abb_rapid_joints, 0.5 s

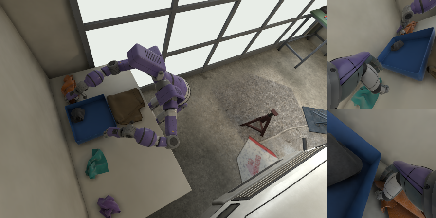R joints 100 19 -68 46 40 -53 33, 755 -182 16, 7 -10 -99, 100 -2 7, 39, tips 15 24 123, 21 76 125, 4 78 125, -13 78 122. L joints 75 72 -35 115 78 -58 6, 526 265 164, 15 -8 -99, -85 50 -17, 51, tips 15 -14 124, 21 -80 126, 4 -80 126, -12 -81 122. Torso joints 369. Base. Camera 530 757 1469, -29 -38 -87, -92 37 15
T_ROB_R: MoveAbsJ [99.8,18.9,-68.1,45.9,39.7,-52.6,32.9], vmax, fine, tool0;
T_ROB_R: g_MoveTo 38.6;
T_ROB_R: Set_thumb [15.2,23.8,123.3];
T_ROB_R: Set_index [20.8,76.4,124.9];
T_ROB_R: Set_middle [3.8,78.2,125.3];
T_ROB_R: Set_ring [-12.8,78.2,121.8];
T_ROB_L: MoveAbsJ [74.7,72.1,-34.6,114.9,78.2,-58.3,5.6], vmax, fine, tool0;
T_ROB_L: g_MoveTo 51.5;
T_ROB_L: Set_thumb [15.2,-13.5,124.2];
T_ROB_L: Set_index [21.0,-80.1,125.7];
T_ROB_L: Set_middle [3.8,-79.9,125.5];
T_ROB_L: Set_ring [-12.4,-80.6,121.7];
Set_torso [369.3];
Set_base [0.0,0.0,0.0];

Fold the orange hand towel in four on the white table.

T_ROB_R: MoveAbsJ [99.6,18.8,-68.2,45.7,39.6,-52.3,32.9], vmax, fine, tool0;
T_ROB_R: g_MoveTo 47.2;
T_ROB_R: Set_thumb [15.3,17.1,124.4];
T_ROB_R: Set_index [21.0,77.2,125.0];
T_ROB_R: Set_middle [3.8,77.0,124.6];
T_ROB_R: Set_ring [-12.8,73.3,121.7];
T_ROB_L: MoveAbsJ [74.8,72.0,-34.7,114.8,78.1,-58.4,5.6], vmax, fine, tool0;
T_ROB_L: g_MoveTo 51.7;
T_ROB_L: Set_thumb [15.4,-13.4,124.2];
T_ROB_L: Set_index [21.0,-79.6,125.7];
T_ROB_L: Set_middle [3.8,-79.3,125.5];
T_ROB_L: Set_ring [-12.4,-79.9,121.7];
Set_base [-0.2,0.0,0.0];
